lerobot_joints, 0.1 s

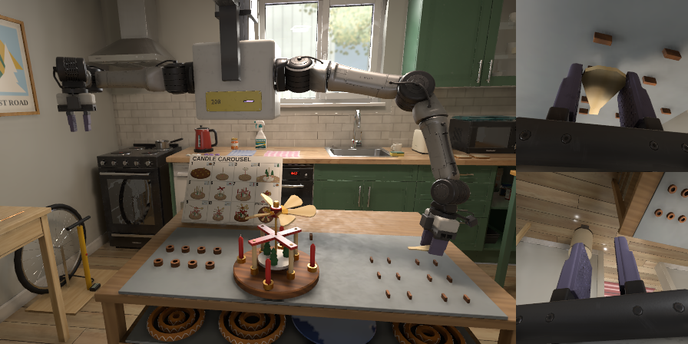R joints 80 91 -78 130 91 -91 10, 340 -430 1287, 1 0 -100, -48 87 0, 28. L joints 57 79 -121 72 131 -32 -118, 264 648 931, 2 -17 -99, 99 12 0, 41. Torso joints 592. Base. Camera 1160 301 1360, -95 -19 -23, -19 98 -1
{"right_j1.pos": 80.3, "right_j2.pos": 91.0, "right_j3.pos": -78.4, "right_j4.pos": 129.5, "right_j5.pos": 91.3, "right_j6.pos": -91.0, "right_j7.pos": 9.5, "right_grip.pos": 30, "left_j1.pos": 56.7, "left_j2.pos": 78.8, "left_j3.pos": -121.1, "left_j4.pos": 71.6, "left_j5.pos": 130.8, "left_j6.pos": -31.7, "left_j7.pos": -117.9, "left_grip.pos": 43, "t1.pos": 591.8, "forward.pos": 0.0, "left.pos": 0.0, "turn_left.pos": 0.0}

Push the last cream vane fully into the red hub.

{"right_j1.pos": 80.3, "right_j2.pos": 91.1, "right_j3.pos": -78.4, "right_j4.pos": 129.5, "right_j5.pos": 91.3, "right_j6.pos": -91.0, "right_j7.pos": 9.5, "right_grip.pos": 30, "left_j1.pos": 67.4, "left_j2.pos": 84.7, "left_j3.pos": -122.7, "left_j4.pos": 82.9, "left_j5.pos": 113.8, "left_j6.pos": -33.9, "left_j7.pos": -90.4, "left_grip.pos": 33, "t1.pos": 591.7, "forward.pos": 0.0, "left.pos": 0.0, "turn_left.pos": 0.0}
